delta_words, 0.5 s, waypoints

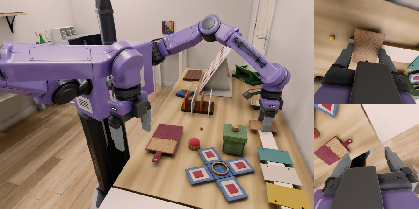R -83 325 436, 0 100 0, -63 0 -78, 94. L 419 467 670, 0 100 0, -27 0 -96, 71. Base. Camera 1303, -2 47 88, 100 5 0

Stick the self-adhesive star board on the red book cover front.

R right 1 tipaway 0 L left 26 up 32 away 3 tipaway 0 close 4 B500500500
